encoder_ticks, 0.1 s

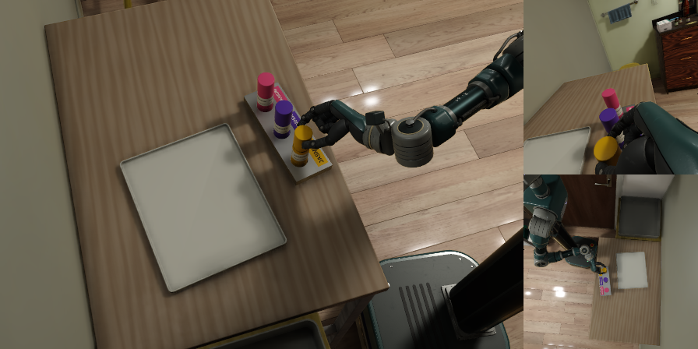R joints -22 25 -18 120 -47 -72 148, 413 -269 943, 82 0 -57, 0 -100 0, 19, tips 15 23 124, 15 71 125, 6 44 65, -10 42 58, -22 41 52. Torso joints 861. Camera 614 297 1896, -9 -45 -89, -99 16 2
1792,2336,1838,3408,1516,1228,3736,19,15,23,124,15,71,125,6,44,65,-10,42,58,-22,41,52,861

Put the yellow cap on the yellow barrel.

1792,2332,1837,3393,1509,1238,3746,5,16,30,123,16,64,124,6,44,65,-10,42,58,-21,41,52,861
